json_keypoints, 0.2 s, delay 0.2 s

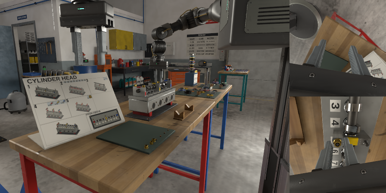R 450 -497 190, 0 0 -100, 100 0 0, 22. L 447 280 335, 0 1 -100, 100 5 0, 48. Base. Camera 196 679 343, 27 -94 -21, -96 -28 0
{"right": {"points": [449.7, -497.3, 310.2, 428.4, -496.8, 190.2, 470.7, -497.0, 190.2]}, "left": {"points": [447.5, 279.8, 455.0, 481.2, 282.2, 335.0, 413.7, 278.7, 335.0]}, "base": [0.0, 0.0, 0.000]}

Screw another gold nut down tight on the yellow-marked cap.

{"right": {"points": [449.8, -497.4, 310.9, 439.4, -497.0, 191.0, 459.7, -497.1, 190.9]}, "left": {"points": [447.4, 279.9, 455.2, 481.1, 282.3, 335.2, 413.6, 278.8, 335.2]}}
